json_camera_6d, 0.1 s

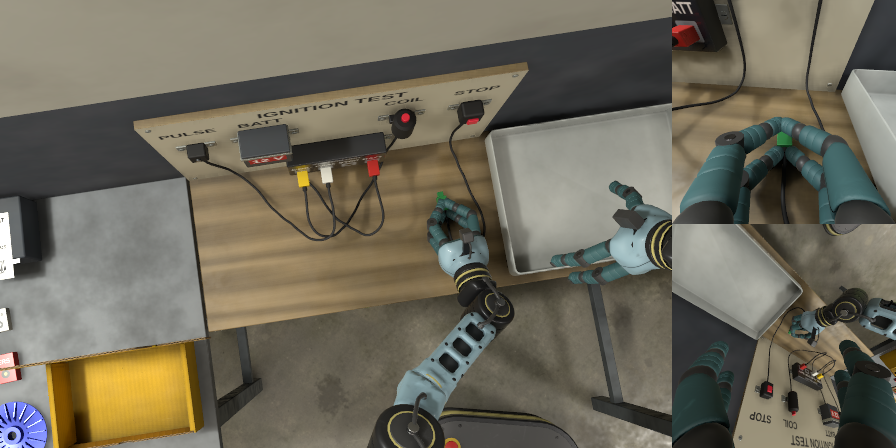R 357 12 999, -26 -9 96, -64 76 -10, 112, tips 19 -66 131, 19 66 131, -19 66 131, -19 -66 131. L 196 -23 1301, -21 -78 59, 97 -24 3, 0, tips 19 2 129, 19 -6 130, -19 -8 131, -19 9 131. Base. Camera 1317, -1 -13 -99
{"right": {"position": [0.357, 0.012, 0.999], "rotation": [0.725, 0.639, 0.255, -0.637, 0.764, -0.102], "gripper": 0.112, "thumb": [0.019, -0.066, 0.131], "index": [0.019, 0.066, 0.131], "middle": [-0.019, 0.066, 0.131], "ring": [-0.019, -0.066, 0.131]}, "left": {"position": [0.196, -0.023, 1.301], "rotation": [-0.121, -0.581, -0.805, 0.971, -0.238, 0.026], "gripper": 0.000, "thumb": [0.019, 0.002, 0.129], "index": [0.019, -0.006, 0.130], "middle": [-0.019, -0.008, 0.131], "ring": [-0.019, 0.009, 0.131]}, "base": [0.000, 0.000, 0.000]}

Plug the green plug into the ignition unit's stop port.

{"right": {"position": [0.357, 0.012, 0.999], "rotation": [0.725, 0.640, 0.254, -0.638, 0.764, -0.102], "gripper": 0.112, "thumb": [0.019, -0.066, 0.131], "index": [0.019, 0.066, 0.131], "middle": [-0.019, 0.066, 0.131], "ring": [-0.019, -0.066, 0.131]}, "left": {"position": [0.197, -0.019, 1.294], "rotation": [-0.121, -0.580, -0.805, 0.971, -0.238, 0.026], "gripper": 0.000, "thumb": [0.019, -0.033, 0.095], "index": [0.019, 0.042, 0.069], "middle": [-0.019, 0.043, 0.067], "ring": [-0.019, -0.041, 0.068]}, "base": [0.000, 0.000, -0.001]}
